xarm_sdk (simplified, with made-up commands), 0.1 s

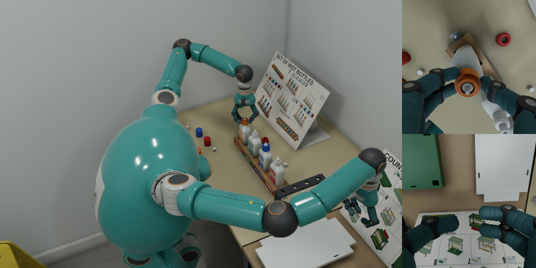R 586 -359 1033, 1 -1 -100, -21 98 -1, 22, tips 0 -20 129, 12 19 131, -12 19 130. L 406 326 936, 0 0 -100, 90 -43 0, 24, tips 0 21 145, 12 -19 146, -12 -21 146. Base. Camera 52 -1117 2078, 8 77 -63, 98 -17 -8
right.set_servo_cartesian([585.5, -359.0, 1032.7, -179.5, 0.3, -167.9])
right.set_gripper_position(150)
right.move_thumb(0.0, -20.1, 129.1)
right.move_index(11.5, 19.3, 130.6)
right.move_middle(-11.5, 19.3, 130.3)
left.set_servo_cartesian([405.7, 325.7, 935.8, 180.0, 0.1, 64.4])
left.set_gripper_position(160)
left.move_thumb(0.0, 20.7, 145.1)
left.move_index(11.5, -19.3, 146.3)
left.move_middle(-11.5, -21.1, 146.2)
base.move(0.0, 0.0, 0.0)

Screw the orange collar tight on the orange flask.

right.set_servo_cartesian([585.4, -358.9, 1032.7, -179.5, 0.3, -167.9])
right.set_gripper_position(151)
right.move_thumb(0.0, -20.7, 129.2)
right.move_index(11.5, 19.1, 130.6)
right.move_middle(-11.5, 18.9, 130.6)
left.set_servo_cartesian([405.2, 324.8, 935.3, 180.0, 0.1, 35.4])
left.set_gripper_position(60)
left.move_thumb(0.0, 6.3, 139.7)
left.move_index(11.5, -8.5, 143.0)
left.move_middle(-11.5, -9.2, 142.8)
base.move(-0.1, 0.0, 0.0)
